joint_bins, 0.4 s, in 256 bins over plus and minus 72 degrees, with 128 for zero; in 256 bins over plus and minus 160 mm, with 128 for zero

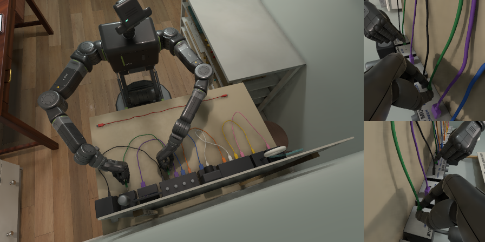R joints 103 40 -91 65 127 -35 -105, 764 -192 41, 76 7 -64, -5 100 4, 0, tips 16 38 125, 16 58 127, 7 45 63, -11 43 55, -22 42 51. L joints 109 19 -101 63 105 -27 -76, 767 13 39, 78 -1 -63, 9 99 9, 0, tips 16 -36 124, 17 -56 126, 7 -45 62, -10 -43 56, -22 -42 51. Torso joints 130. Base. Camera 954 -30 997, -39 18 -90, 30 95 6

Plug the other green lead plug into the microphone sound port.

127 127 129 126 129 127 126 1 128 128 128 128 128 128 128 128 128 128 128 128 128 128 128 127 127 129 126 129 127 126 1 128 128 128 128 128 128 128 128 128 128 128 128 128 128 128 128 128 128 128
